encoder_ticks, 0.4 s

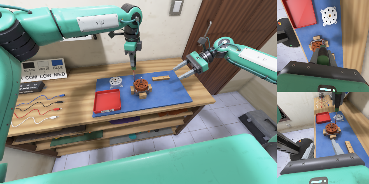R joints 77 77 -74 109 -43 67 -68, 507 -294 202, 0 82 -58, 100 0 0, 60. L joints 108 5 -99 75 -70 87 136, 612 -72 225, 0 -1 -100, 93 -38 1, 29. Torso joints 561. Base. Head -10 50. Camera 131 -16 548, 63 -11 -77, -17 -98 0
2923,2927,1203,3286,1561,2814,1273,60,3281,2109,917,2904,1246,3038,3594,29,561,0,0,2048,1934,2616

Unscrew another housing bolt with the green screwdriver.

2923,2927,1203,3286,1561,2814,1273,60,3258,2110,965,2897,1212,3079,3106,0,562,0,0,2048,1934,2616
